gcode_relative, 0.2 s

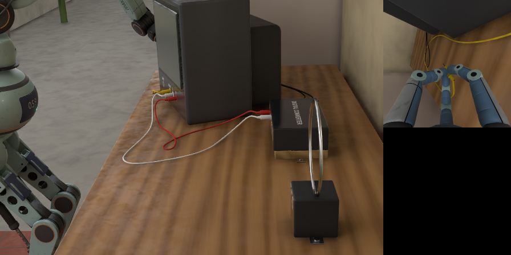R 583 271 59, 77 -32 -56, -51 22 -83, 4, tips 0 -7 144, 11 3 146, -11 3 146. Base. Camera 765 -1733 569, -10 93 -35, 99 8 -6

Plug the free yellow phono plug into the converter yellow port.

G91 G1 X-15.8 Y-2.2 Z16.6 A1.4 B2.3 C0.5 S0.0
